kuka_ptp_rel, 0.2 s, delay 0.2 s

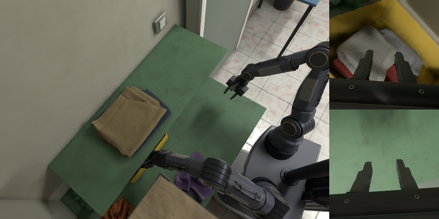R joints 33 16 14 119 -12 31 -86, 410 -298 903, 24 21 -95, 94 -31 17, 40. L joints -13 54 -25 84 38 -16 -4, 730 269 919, 82 21 -53, 45 -81 37, 36. Torso joints 501. Base. Camera 374 346 2070, 26 -31 -91, -88 -47 -10

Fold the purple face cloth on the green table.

L: PTP_REL {A1 -0.30, A2 -1.41, A3 0.88, A4 1.37, A5 3.69, A6 0.21, A7 2.61}
L: GRIP(33.2)
